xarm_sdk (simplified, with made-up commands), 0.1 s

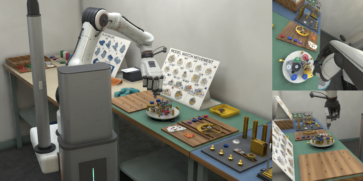R 217 -478 140, 6 0 -100, -99 9 -6, 0, tips 24 53 155, 27 78 157, 9 64 89, -14 60 79, -31 60 72. Base. Camera -1591 372 872, 87 -36 -34, -38 -92 0
arm.set_servo_cartesian([217.4, -478.4, 139.6, -176.3, 0.3, -95.2])
arm.set_gripper_position(0)
arm.move_thumb(24.0, 52.5, 155.2)
arm.move_index(26.7, 77.7, 157.2)
arm.move_middle(9.4, 63.6, 88.6)
arm.move_ring(-14.1, 60.2, 79.5)
arm.move_little(-31.3, 59.8, 72.1)
base.move(0.0, 0.0, 0.0)

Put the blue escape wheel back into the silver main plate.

arm.set_servo_cartesian([185.3, -495.2, 128.5, -177.0, -0.2, -95.3])
arm.set_gripper_position(3)
arm.move_thumb(25.5, 63.9, 150.0)
arm.move_index(28.3, 67.9, 151.4)
arm.move_middle(9.4, 63.6, 88.5)
arm.move_ring(-14.3, 60.5, 79.1)
arm.move_little(-30.7, 59.8, 72.1)
base.move(0.1, 0.0, 0.0)
